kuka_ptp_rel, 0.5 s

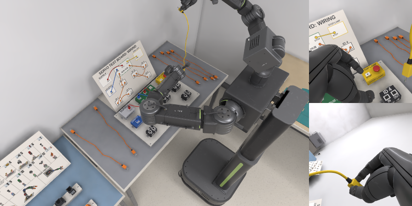R joints 100 49 -66 85 138 -54 -52, 547 -115 1392, 36 60 -71, 0 77 64, 2, tips 13 27 105, 13 47 106, 6 38 53, -8 36 47, -18 35 43. L joints 83 34 -96 116 43 -58 99, 496 -18 1026, -4 -42 -91, -100 9 0, 22, tips 12 -15 104, 13 -63 106, 6 -37 62, -9 -34 55, -18 -33 50. Torso joints 790. Base. Camera -21 725 2067, 37 -40 -84, -75 -66 -2

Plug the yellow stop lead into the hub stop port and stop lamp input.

R: PTP_REL {A1 0.02, A2 0.00, A3 0.01, A4 -0.05, A5 0.02, A6 -0.04, A7 -0.01}
R: GRIP(0.2)
L: PTP_REL {A1 1.55, A2 -9.51, A3 0.15, A4 -2.29, A5 3.21, A6 -14.63, A7 12.47}
L: GRIP(19.2)
L: SET_thumb({thumb_x 0.6, thumb_y -2.2, thumb_z 1.1})
L: SET_index({index_x 0.1, index_y 1.6, index_z -0.2})
L: SET_middle({middle_x -1.0, middle_y 0.0, middle_z 0.3})
L: SET_ring({ring_x 0.0, ring_y 1.0, ring_z 0.5})
